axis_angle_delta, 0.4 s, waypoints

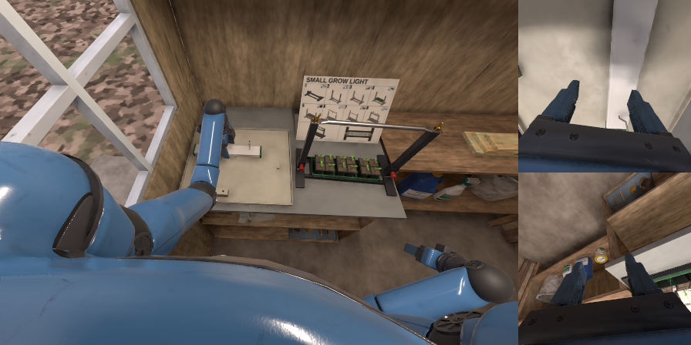R 332 -452 120, 41 -7 -91, 17 99 0, 60. L 586 302 86, 1 -9 -100, 100 9 1, 75. Base. Camera 95 18 792, 49 14 -86, 27 -96 0

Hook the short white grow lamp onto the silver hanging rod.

right position: 0.0 0.1 0.0
left position: 1.9 6.6 -0.4; rotation: 0.00 0.04 1.00 8.3
